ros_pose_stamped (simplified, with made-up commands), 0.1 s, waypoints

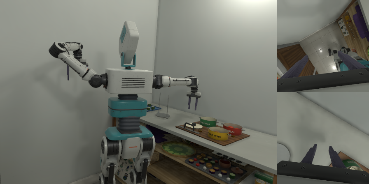R 265 -752 100, 0 0 -100, -76 -65 0, 51. L 330 341 362, 0 0 -100, 0 -100 0, 128. Base. Camera -1352 455 527, 92 -36 -15, -35 -93 6
right_pose: {position: {x: 0.2647, y: -0.7517, z: 0.0995}, orientation: {x: -0.909, y: 0.417, z: 0.001, w: 0.002}}
right_gripper: {position: 0.0514}
left_pose: {position: {x: 0.3299, y: 0.3406, z: 0.3618}, orientation: {x: 1.000, y: 0.000, z: 0.001, w: 0.001}}
left_gripper: {position: 0.1280}
base: {forward: 0.0000, left: 0.0000, turn_left: 0.000}

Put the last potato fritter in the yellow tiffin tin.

right_pose: {position: {x: 0.2647, y: -0.7514, z: 0.0997}, orientation: {x: -0.909, y: 0.417, z: 0.001, w: 0.001}}
left_pose: {position: {x: 0.3303, y: 0.3407, z: 0.3619}, orientation: {x: 1.000, y: 0.000, z: 0.000, w: 0.000}}
base: {forward: 0.0796, left: 0.0127, turn_left: 0.300}
